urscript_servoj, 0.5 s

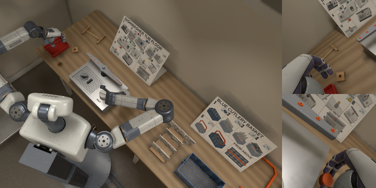R joints 97 45 -116 137 46 -91 123, 430 -178 65, 0 0 -100, 91 -42 0, 22, tips 15 27 124, 23 64 125, 6 64 125, -10 40 59, -21 40 54. L joints 122 67 -118 99 101 -53 2, 577 329 218, 0 0 -100, -88 47 0, 46, tips 15 -16 124, 24 -78 125, 6 -77 125, -10 -40 66, -21 -39 59. Torso joints 699. Base. Camera -139 -394 1478, 41 7 -91, 34 -94 8
servoj([1.7007, 0.7787, -2.0274, 2.3884, 0.7976, -1.5908, 2.1397]) # right
rq_move(196) # right
set_thumb([0.015, 0.027, 0.124]) # right
set_index([0.023, 0.064, 0.125]) # right
set_middle([0.006, 0.064, 0.125]) # right
set_ring([-0.010, 0.040, 0.059]) # right
set_little([-0.021, 0.040, 0.054]) # right
servoj([2.1228, 1.1663, -2.0556, 1.7261, 1.7688, -0.9238, 0.0270]) # left
rq_move(132) # left
set_thumb([0.015, -0.016, 0.124]) # left
set_index([0.024, -0.078, 0.125]) # left
set_middle([0.006, -0.077, 0.125]) # left
set_ring([-0.010, -0.040, 0.066]) # left
set_little([-0.021, -0.039, 0.059]) # left
set_torso([0.699])
set_base([0.000, 0.000, 0.0000])

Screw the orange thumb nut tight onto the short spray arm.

servoj([1.9398, 0.9080, -1.8214, 2.3957, 1.1032, -1.4068, 1.5722]) # right
rq_move(237) # right
set_thumb([0.016, 0.046, 0.118]) # right
set_index([0.023, 0.055, 0.123]) # right
set_middle([0.006, 0.056, 0.122]) # right
set_ring([-0.010, 0.041, 0.057]) # right
set_little([-0.021, 0.041, 0.052]) # right
servoj([2.1234, 1.1638, -2.0552, 1.7244, 1.7693, -0.9251, 0.0279]) # left
rq_move(133) # left
set_index([0.024, -0.077, 0.125]) # left
set_middle([0.006, -0.078, 0.125]) # left
